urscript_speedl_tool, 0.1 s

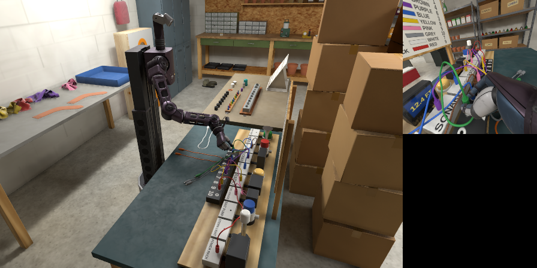R 157 751 1133, 71 65 -26, -34 -1 -94, 4, tips 13 28 104, 13 50 105, 6 38 54, -8 36 48, -18 35 44. Base. Camera 838, -1 50 87, 100 2 0

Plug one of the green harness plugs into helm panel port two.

speedl(in_tool([0.000, 0.000, 0.000, 0.00, 0.00, 0.00]), a=5)
rq_move(255)
set_thumb([0.000, 0.000, 0.000])
set_index([0.000, 0.000, 0.000])
set_middle([0.000, 0.000, 0.000])
set_ring([0.000, 0.000, 0.000])
set_little([0.000, 0.000, 0.000])
set_base([0.000, 0.000, 0.00])
